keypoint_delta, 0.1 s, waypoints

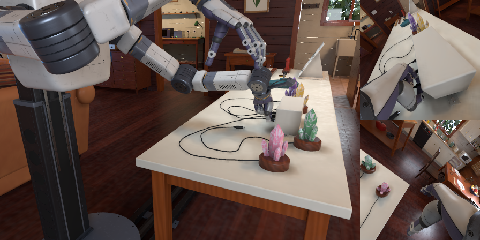R 122 77 626, 0 100 0, 90 0 -44, 96, tips 15 -12 123, 21 106 124, 4 106 125, -13 107 122, -28 104 102. L 358 365 1017, 17 98 -5, -31 1 -95, 0, tips 15 -36 105, 19 -56 108, 7 -45 63, -10 -43 56, -22 -42 51. Base. Camera 396, 0 33 94, 100 1 0

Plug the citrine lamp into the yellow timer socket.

R501501499501500500501500500 L512500488502499500502499500t505478487i505521485m500500501r500501500l500500501 B500500500
